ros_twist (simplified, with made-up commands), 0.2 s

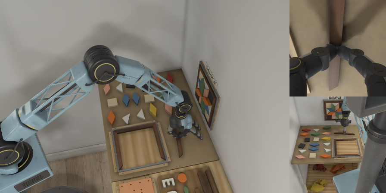R 821 -141 33, 0 0 -100, 90 -44 0, 0, tips 0 -13 176, 30 113 166, 0 8 178, -30 113 166. Base. Camera 255 -829 1376, 31 58 -76, 86 -51 -4

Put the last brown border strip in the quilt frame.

twist: {linear: {x: 0.000, y: 0.000, z: 0.008}, angular: {x: 0.00, y: 0.00, z: 0.00}}
gripper: {position: 0.000}
thumb: {thumb_x: 0.000, thumb_y: 0.000, thumb_z: 0.000}
index: {index_x: 0.000, index_y: -0.024, index_z: 0.013}
middle: {middle_x: 0.000, middle_y: 0.000, middle_z: 0.000}
ring: {ring_x: 0.000, ring_y: -0.024, ring_z: 0.013}
cmd_vel: {linear: {x: 0.000, y: 0.000}, angular: {z: 0.00}}
